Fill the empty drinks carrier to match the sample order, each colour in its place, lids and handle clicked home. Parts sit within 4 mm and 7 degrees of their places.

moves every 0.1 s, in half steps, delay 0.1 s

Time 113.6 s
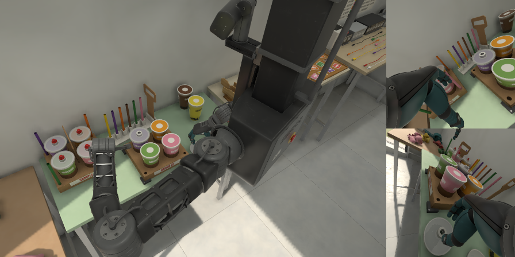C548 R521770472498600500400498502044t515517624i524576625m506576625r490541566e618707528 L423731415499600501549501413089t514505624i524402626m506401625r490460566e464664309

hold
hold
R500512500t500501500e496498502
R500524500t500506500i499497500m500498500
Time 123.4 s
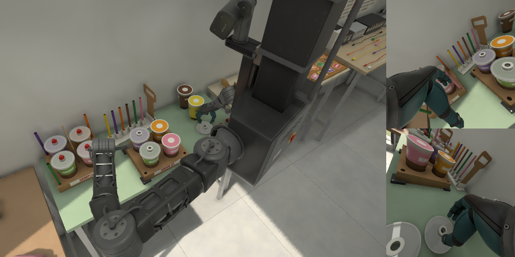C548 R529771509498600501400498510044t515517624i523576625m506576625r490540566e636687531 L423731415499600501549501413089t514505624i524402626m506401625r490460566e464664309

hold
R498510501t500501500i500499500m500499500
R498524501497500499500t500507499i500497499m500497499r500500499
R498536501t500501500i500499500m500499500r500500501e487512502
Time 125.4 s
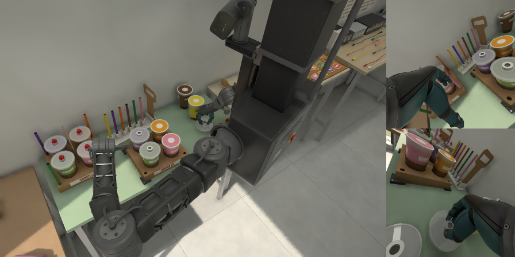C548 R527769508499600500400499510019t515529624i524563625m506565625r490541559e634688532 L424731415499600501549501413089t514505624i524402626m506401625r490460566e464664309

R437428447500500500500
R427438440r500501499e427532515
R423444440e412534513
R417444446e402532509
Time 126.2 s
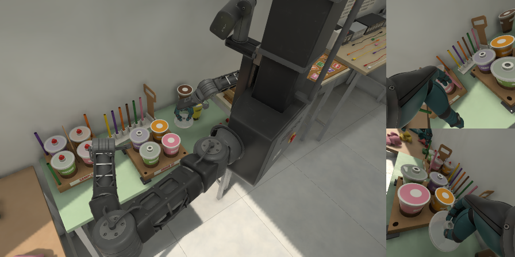C548 R497743487499600500400499510019t515530624i524563625m506565625r490542556e604698535 L423731415499600501549501413089t514505624i524402626m506401625r490460566e464664309

R403450477501500502500
R403468477
R407488475e409498474
R428510478t501517495i499493498m500490496r500501499
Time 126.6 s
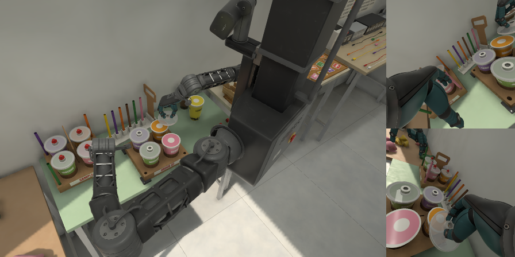C548 R477735482499600501400499510019t515530624i524563625m506565625r490542556e582699531 L423731415499600501549501413089t514505624i524402626m506401625r490460566e464664309

R456524484t502520494i499492498m500489496
R483522493t502522492i499490497m500488495
Rt501515495i499493498m500491496
hold
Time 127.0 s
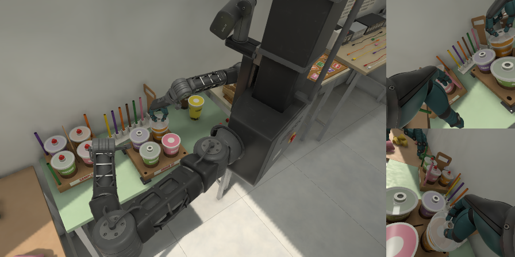C548 R469738479499600501400499510018t515530624i524563625m506565625r490543555e572700527 L424731415499600501549501413089t514505624i524402626m506401625r490460566e464664309

hold
R497508499497500495500i499494498
R494516501497500490500
R490520503497500486500
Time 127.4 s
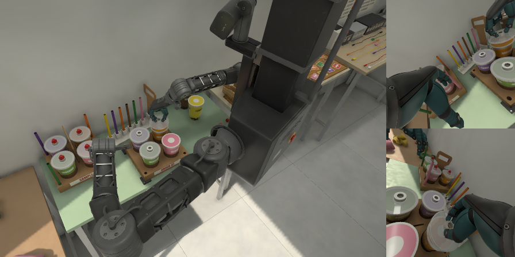C548 R469739479501600500400501510019t515530624i524563625m506564625r490543555e571700527 L424731415499600501549501413089t514505624i524402626m506401625r490460566e464664309

R492520502497500486500
R494520501498500487500
R498518501
R504510500
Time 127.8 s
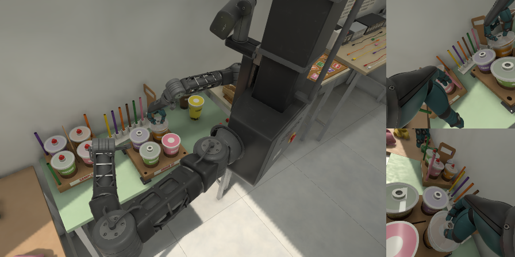C548 R468743479510599499401510509019t515530624i524563625m506564625r490543555e567700525 L423731415499600501549501413089t514505624i524402626m506401625r490460566e464664309

R511504499
R510502497500500504500
R505504497500500509500
R504506498501500511500
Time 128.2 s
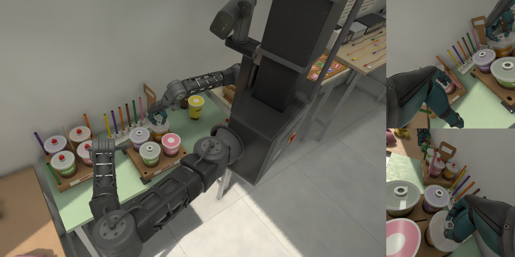C548 R469744479508600499401508509019t515530624i524563625m506565625r490543555e569701525 L423731415499600501549501413089t514505624i524402626m506401625r490460566e464664309

R504506500503500510500
R503506501503500510500
R503506501502500508500
R502510499501500506500
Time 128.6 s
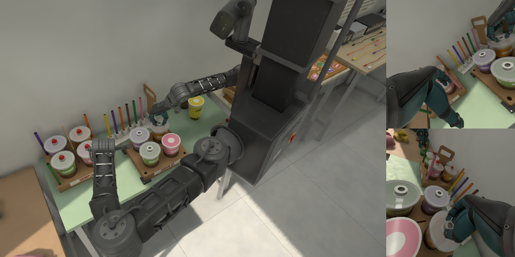C548 R469745479501600500400501509019t515530624i524563625m506564625r490543555e572702525 L423731415499600501549501413089t514505624i524402626m506401625r490460566e464664309

R500514500500500504500
R500518500
R501524502t502519494i499493498m500491497
R503524501t502521494i498492498m500490497
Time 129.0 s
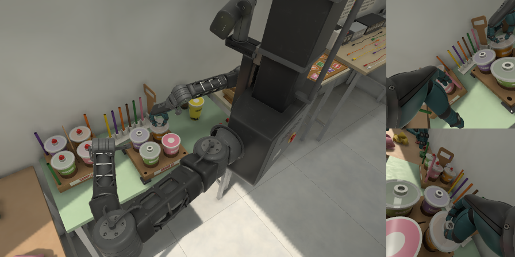C548 R469746479498600500400498509019t515529624i524562624m506564624r490543555e574704525 L423731415499600501549501413089t514505624i524402626m506401625r490460566e464664309

Rt502524492i498490497m500489496
R503522501
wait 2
R503516501
R503510501
R503504501
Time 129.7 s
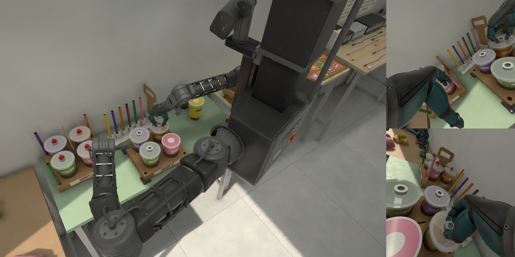C548 R469746479498600500400498509018t515529624i523562625m506563624r490543555e574704525 L423731415499600501549501413089t514505624i524402626m506401625r490460566e464664309

R503500501t502518495i499493498m499492497
Rt500506499i500498499m500497499
Rt500499500i500501500m500501500
Rt500497500i500503500m500503500
Rt500495500i500504500m500504500
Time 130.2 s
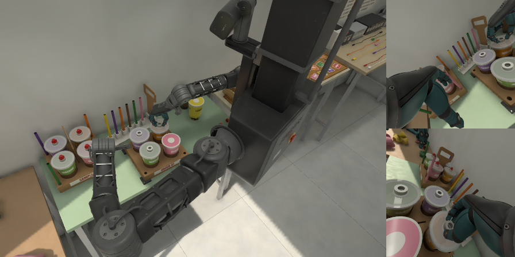C548 R469746479498600500400498509022t515528624i524564625m506565625r490543555e574704525 L423731415499600501549501413089t514505624i524402626m506401625r490460566e464664309

R500500500t500492500i500509500m500508500r500498504
Rt500492500r500497506
Rt500493500m500504500r500498508
R500496500i500505500m500504500
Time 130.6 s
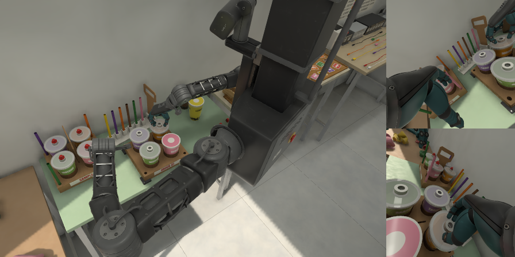C548 R469746479499600500400499509038t515520624i524572625m506573625r490541560e574704525 L423731415499600501549501413089t514505624i524402626m506401625r490460566e464664309

R503478501r500500504e498484510
R510460502500498500500
R540468504500484500500
R575488507500470500500r500500501
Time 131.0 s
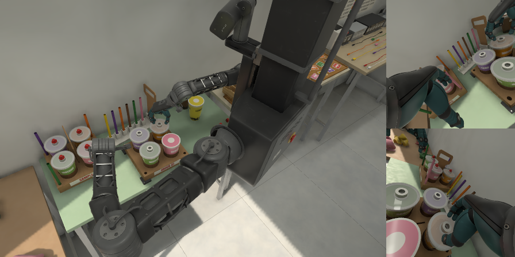C548 R471741479498600500400498508044t515517624i524576625m506576625r490540565e574701527 L423731415499600501549501413089t514505624i524402626m506401625r490460566e464664309

R598504511500462500500
R602508511500458500500
R599510510500458500500
R601510510500460500500
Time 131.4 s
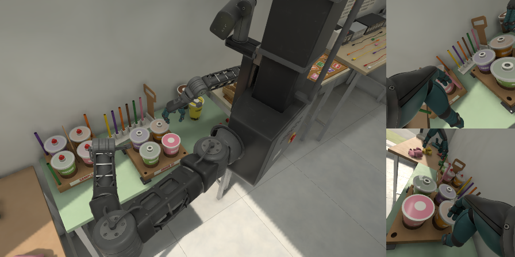C548 R490742482498600500402498480044t515517624i524576625m506576625r490540566e591697534 L423731415499600501549501413089t514505624i524402626m506401625r490460566e464664309

R601514510499460498500
R599518510499460498500
R593524511499460498500
R590528510499458498500
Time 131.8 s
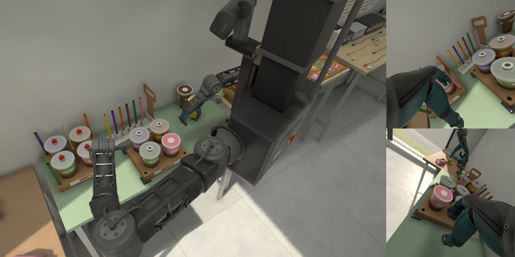C548 R511745484498600500412498453044t515517624i524576625m506576625r490540566e611690537 L423731415499600501549501413089t514505624i524402626m506401625r490460566e464664309

R588538510499458498500
R583544510500460500500
R579552510500460500500
R576558509502460499500
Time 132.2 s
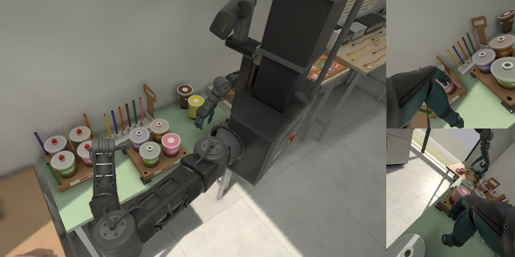C548 R528753486498600500429499430044t515517624i524576625m506576625r490540566e626685536 L423731415499600501549501413089t514505624i524402626m506401625r490460566e464664309

R571566507502460499500
R565568505502460499500
R552558505500468500500
R536542504500478500500
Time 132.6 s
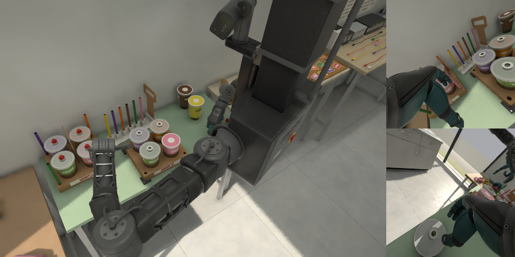C548 R542767488498600500451499413044t515517624i524576625m506576625r490540566e632684534 L423731415499600501549501413089t514505624i524402626m506401625r490460566e464664309

R517524503500488500500e496500502
R504508500
hold
hold
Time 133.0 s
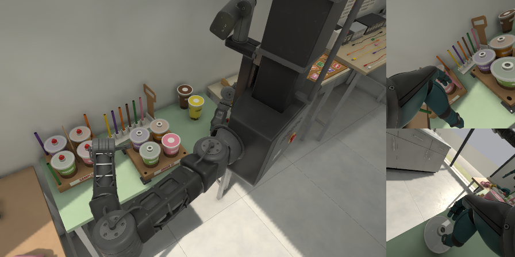C548 R545771488498600500458499409044t515517624i524576625m506576625r490540566e632684534 L423731415499600501549501413089t514505624i524402626m506401625r490460566e464664309

R500512500501500497500
R500524500t500507500i500498500m500497500r500500499
R499536498t500503500i500497500r500499500
R501540497t500507499i500497500m500497499r500500499
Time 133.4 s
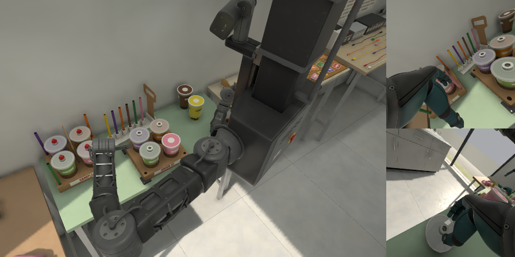C548 R545774488499600500458500409040t515520624i524575625m506575625r490540566e631685534 L423731415499600501549501413089t514505624i524402626m506401625r490460566e464664309

R502536499t500503500i500497500m500496500r500500501
R500524500t500509501i500489501m500489501
R500512500t500508501
Rt500509500i500489500m500493500
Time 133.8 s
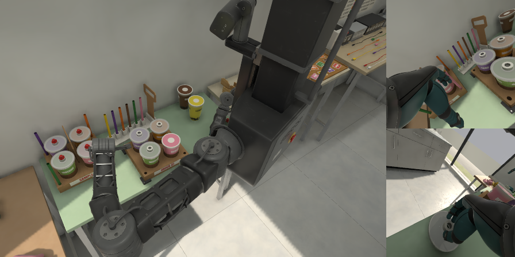C548 R545780488499600500458500409025t515527624i524567626m506567626r490540566e630689533 L423731415499600501549501413089t514505624i524402626m506401625r490460566e464664309

Rt500507498i499497499m500497498r500500498
Rt501517494i499495497m500492496r500500497
Rt502524491i498491496m499489495r500500497
Rt502522492m499488495r500500497
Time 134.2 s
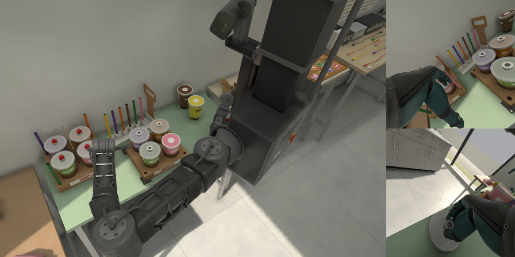C548 R545781488499600500458500409019t516530624i524564625m506565625r490540564e629689533 L423731415499600501549501413089t514505624i524402626m506401625r490460566e464664309

Rt502523491i498488496m500486494r500500497
R500496500t502522492r500500497
R498480501r500500497
R495456498
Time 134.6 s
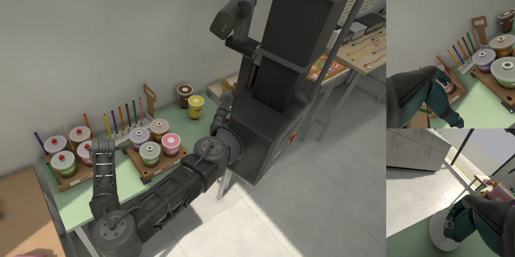C548 R546780488499600500458500409018t516531624i523564625m507565625r490540560e630689533 L423731415499600501549501413089t514505624i524402626m506401625r490460566e464664309

R483430493500502500500t500516495i499492498m499490496r500501497
R468414485
R446416473r500501498
R426426464r500501499e442508518
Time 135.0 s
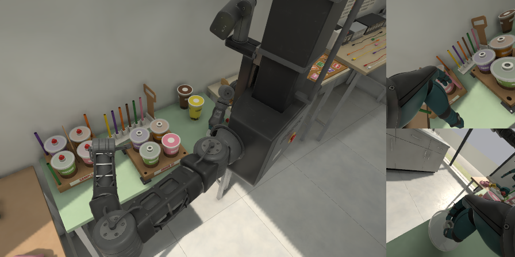C548 R541765486499600501457500410019t516530624i524564625m506565625r490541557e631685534 L424731415499600501549501413089t514505624i524402626m506401625r490460566e464664309

R414438458e420516518
R411444457r500501499e411518515
R413446456e407516511
R412446455
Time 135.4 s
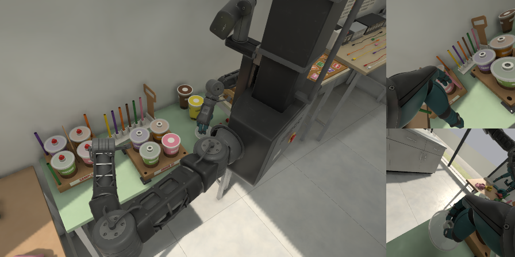C548 R525752477500600501457501410019t516530624i524564625m506565625r490542556e616688537 L423731415499600501549501413089t514505624i524402626m506401625r490460566e464664309

R411446457
R411446457499500503500
R413446456
R413450456
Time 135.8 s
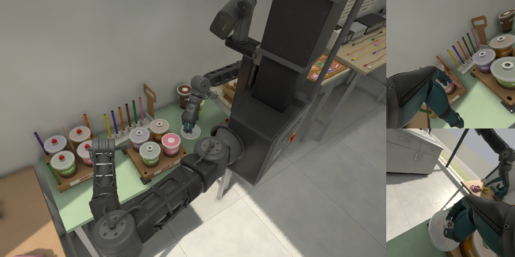C548 R507741468499600501457501410019t516530624i524564625m506565625r490543556e595690537 L423731415499600501549501413089t514505624i524402626m506401625r490460566e464664309

R410466456
R413486456e405498472
R436510467t500519494m500489496
R461522480t500521493i499490497m499487496
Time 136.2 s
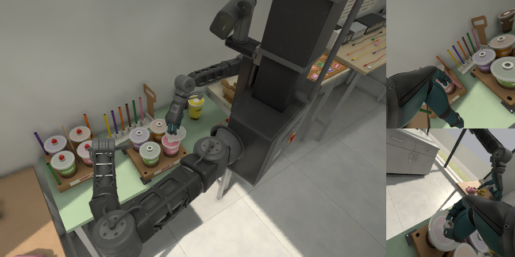C548 R489735459499600501457501410019t516530624i524564625m506565625r490543556e575690533 L423731415499600500549501413089t514505624i524402626m506401625r490460566e464664309

R483522493t500524492i498489497m499486495
hold
Rt501523491
Rm500486494
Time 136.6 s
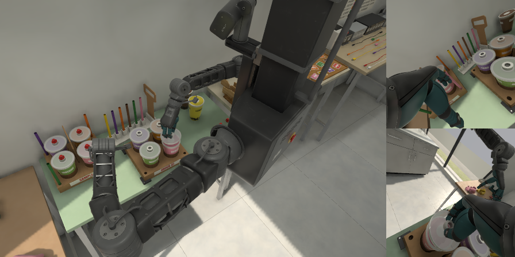C548 R486739457499600501457501410018t515531624i523563625m505565626r490543556e570692530 L423731415499600501549501413089t514505624i524402626m506401625r490460566e464664309

R501500497500498500500
R498506496505498497500
R497514495511500495500
R496520493513500494500
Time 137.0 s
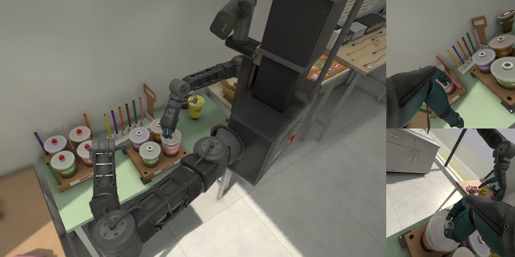C548 R486739457500600504458503409018t515531624i523563625m506565626r490543556e569692530 L424731415499600501549501413089t514505624i524402626m506401625r490460566e464664309

R498522492512500492500
R499520494508500494500
R499516498505500497500
R503510505
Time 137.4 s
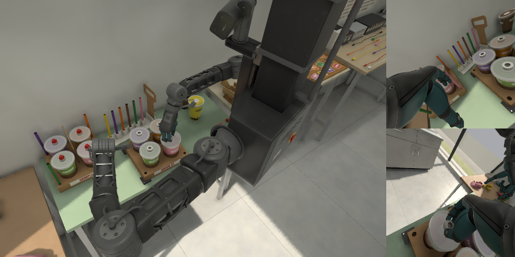C548 R485744456504599511458512410018t515531624i523563625m506565626r490543556e564691527 L423731415499600501549501413089t514505624i524402626m506401625r490460566e464664309

R505504509
R505502509496500502500
R503504505493500504500
R502506504491500505500
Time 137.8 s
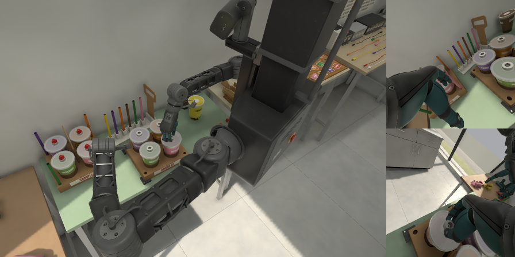C548 R486745457503599510458510410018t515531624i523563625m506565626r490543556e565692528 L423731415499600501549501413089t514505624i524402626m506401625r490460566e464664309

R502504504489500505500
R502504504491500504500
R502506504491500504500
R501510502493500504500
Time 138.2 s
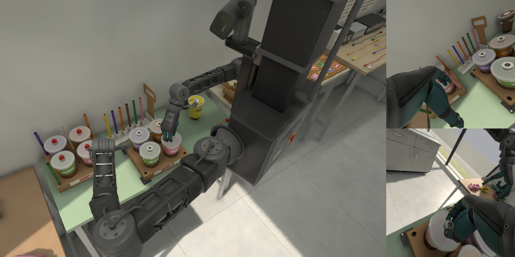C548 R486746457500600503458503409018t515531624i523563625m506565626r490543556e569694529 L423731415499600501549501413089t514505624i524402626m506401625r490460566e464664309

R501514502
R499518498
R500522500
R502524499
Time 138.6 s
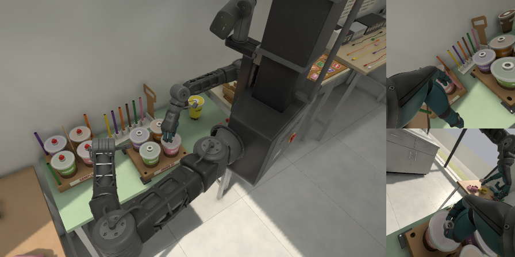C548 R486747457499600500458499409018t515530624i523563625m506564625r490543556e571696529 L423731415499600501549501413089t514505624i524402626m506401625r490460566e464664309

Rt503524492i499489496m500487495
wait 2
R504514500
R504508500
R503502501
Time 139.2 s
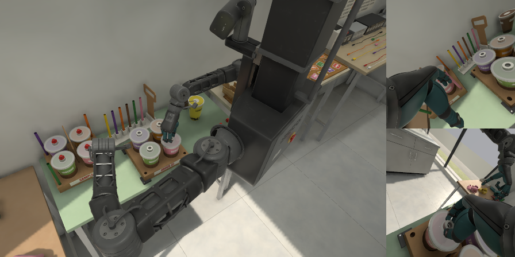C548 R486747457499600500458500409018t516530624i524562625m506564625r490543556e571696528 L423731415499600501549501413089t514505624i524402626m506401625r490460566e464664309

R502498499t501518494i498492497m500491496
R502498499t500506498i499497499m500497499
Rt500499500i500501500m500501500
Rt500497500i500503500m500503500
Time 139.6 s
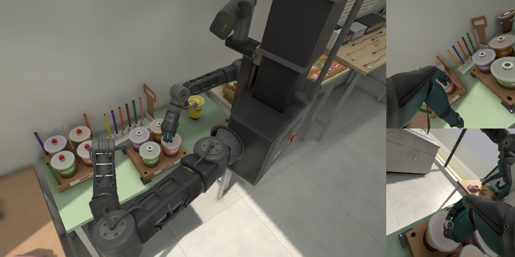C548 R486747457499600500458500409020t516529624i524563625m506565625r490543556e571696529 L423731415499600501549501413089t514505624i524402626m506401625r490460566e464664309

Rt500496500i500505500m500504500
Rt500491500i500509500m500508500r500498504
Rt500493500i500507500r500499505
Rt500496500m500503499r500500507
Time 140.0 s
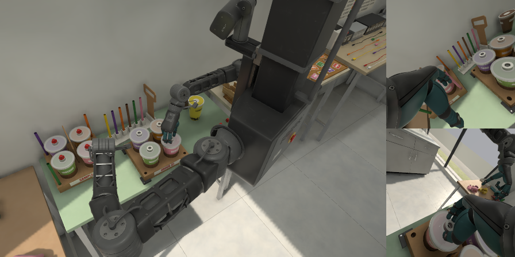C548 R486747457499600500458500409034t516522624i524571625m506572625r490541558e571696529 L423731415499600501549501413089t514505624i524402626m506401625r490460566e464664309

R500496500m500500499r500499506
R500478500m500499500e498486505
R503462505t500504501i500496501m500496501r500499503e502476513
R523462524500502500500t500506500i499498500m500498500r500500501
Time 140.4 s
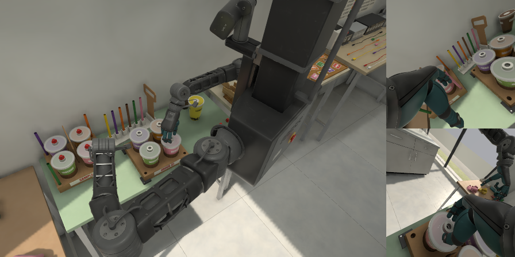C548 R486744457499600500458500409038t515520624i524573625m506573625r490540565e571695529 L423731415499600501549501413089t514505624i524402626m506401625r490460566e464664309

R549476545t500503500i500497500m500497500r500500501
R571504561500502500500t500507499i499495499m500495499r500500499
R578528566500502500500t499499500i500500501m501500500r500500501
R579540568499504498500t499499500i500501500m500501500
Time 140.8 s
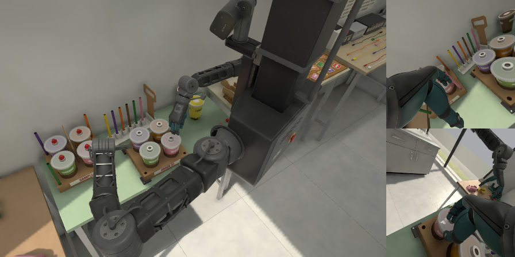C548 R499742469499600500456500410026t515527624i523568625m506568625r490540566e587692536 L423731415499600501549501413089t514505624i524402626m506401625r490460566e464664309

R577542569i500501500
R577542569500502500500e597486510
R579542568500502500500r500500499
R577542569502504499500
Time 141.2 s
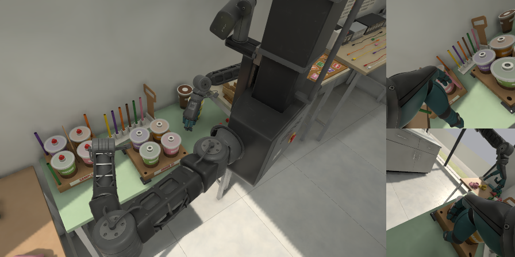C548 R512750481498600500455499411030t515525624i523569625m506570625r490540567e602691538 L423731415499600501549501413089t514505624i524402626m506401625r490460566e464664309

R577542569
R577540569500502500500
R577540569500502500500
R577540569502504499500
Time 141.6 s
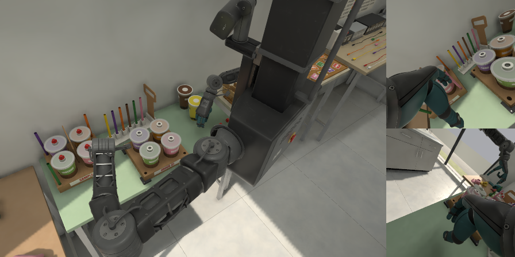C548 R528758496498600499453499412030t515525624i523569625m506570625r490540566e620687537 L423731415499600501549501413089t514505624i524402626m506401625r490460566e464664309

R577540569
R576540567500502500500
R573538564500502500500
R559530551
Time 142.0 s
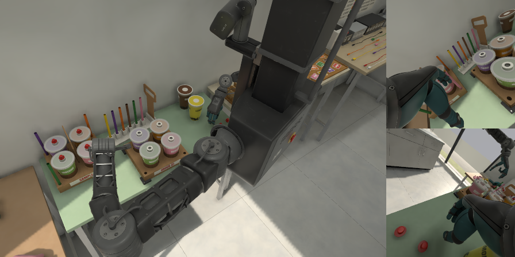C548 R543767510498600499451499413030t515525624i523569625m506570625r490540566e634682534 L423731415499600501549501413089t514505624i524402626m506401625r490460566e464664309

R540520536501502497500
R520510517
R505504506
R501502502500500500500
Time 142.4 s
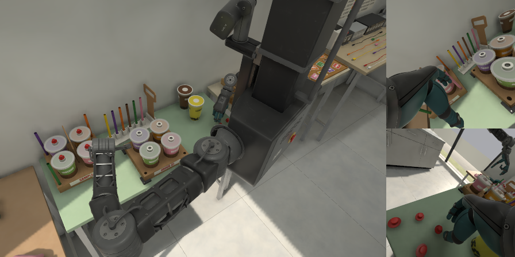C548 R550771516499600500450499413030t515525624i523569625m506570625r490540566e639680532 L423731415499600501549501413089t514505624i524402626m506401625r490460566e464664309

hold
R500500500
R501502497t500504500i500496500m500496500
R505518493t501503500i500498500m500499500
R511536490t500503500i500496500m500496500
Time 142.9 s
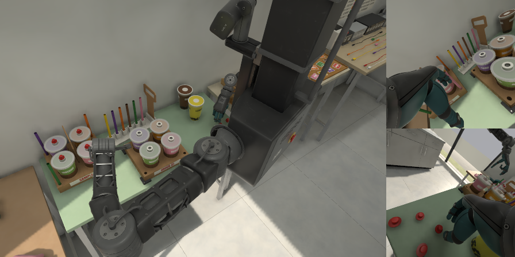C548 R550771516499600500450499413028t515525624i523568625m506569625r490540566e639680532 L423731415499600501549501413089t514505624i524402626m506401625r490460566e464664309

R507542492t500503500i500495500m500496500
R503538496t500503500m500496500e488510504
R500522500t500503500i500495500m500495500
Rt500503500i500495500m500496500
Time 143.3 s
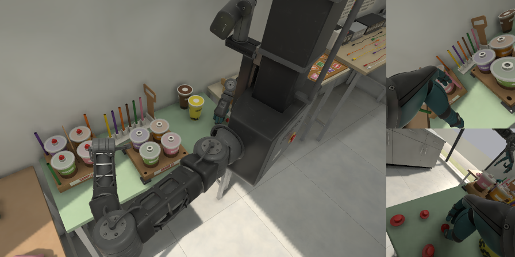C548 R551779515499600499450499414018t515530624i523563625m506564625r490540566e637682532 L423731415499600501549501413089t514505624i524402626m506401625r490460566e464664309

Rt500503500i500495500m500495500
R500500500t500503500i500495500m500495500
Rt500503500i500495500m500495500
Rt500499500i500499500m500495500
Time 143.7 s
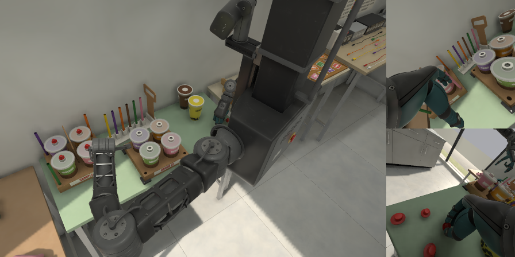C548 R551779515499600499450499413010t515533624i524557626m506558625r490540566e637682532 L423731415499600501549501413089t514505624i524402626m506401625r490460566e464664309

Rm500495500
Rt500501500i500497499m501500500
Rt500507499i499495499m500500499
R500498500t501511497i499494498m500499498r500500497
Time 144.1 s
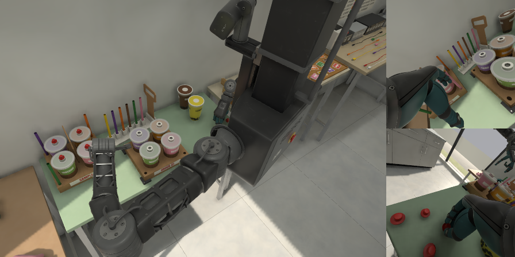C548 R551779515499600499450499413008t515531624i524556626m506553626r490540566e637682532 L423731415499600501549501413089t514505624i524402626m506401625r490460566e464664309

R494482496m499497498
R483464493t502509498i499494498m500496499r500500497
R454454480501500502500t502508498m500496499r500500497
R427454467
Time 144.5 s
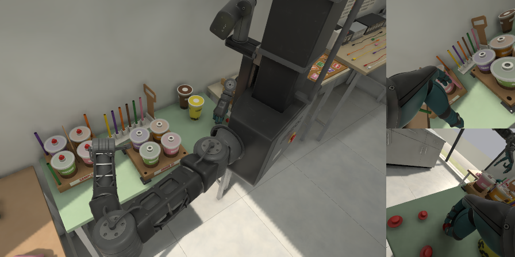C548 R550776514499600500450499413005t514534624i524555626m506554625r490540563e637681532 L423731415499600501549501413089t514505624i524402626m506401625r490460566e464664309

R410454456498500501500r500500497
R409454456
R410452458498500501500r500501497
R410452458e429516515
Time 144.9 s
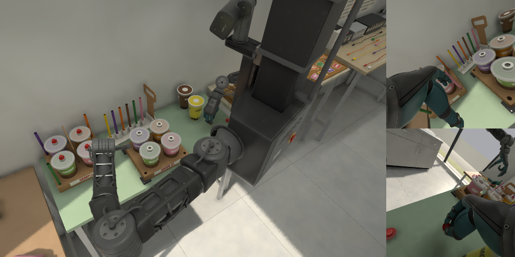C548 R534766506498600500450499413005t515534624i524555626m506553625r490540559e628685535 L423731415499600501549501413089t514505624i524402626m506401625r490460566e464664309

R409454456498500501500e425512515
R410454458t502508498r500501499
R410454458498500501500
R410452458
